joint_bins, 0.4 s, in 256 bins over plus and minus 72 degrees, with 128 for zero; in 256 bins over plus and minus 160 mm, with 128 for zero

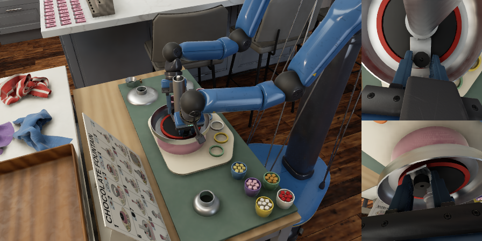R joints -7 15 87 24 -89 -61, 560 -61 114, 15 43 -89, -94 33 0, 33. L joints -6 24 74 27 -99 -89, 562 65 114, -8 -45 -89, -99 16 0, 33. Torso joints 687. Base. Camera 845 814 835, -25 -72 -64, -93 36 -3

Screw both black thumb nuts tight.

128 154 87 129 105 49 90 120 106 160 110 154 212 90 128 128 128 128
